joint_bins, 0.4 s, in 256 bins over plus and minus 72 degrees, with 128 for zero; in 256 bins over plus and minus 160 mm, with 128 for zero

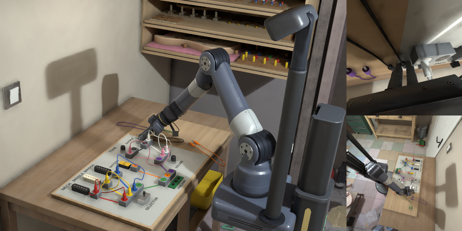R joints 27 51 87 -102 -33 -114, 623 -151 34, 66 26 -71, -37 93 0, 12. Torso joints 508. Base. Camera -272 1505 1035, 37 -82 -43, -90 -43 5

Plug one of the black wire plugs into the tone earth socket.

128 126 128 125 127 132 1 128 128 128 128
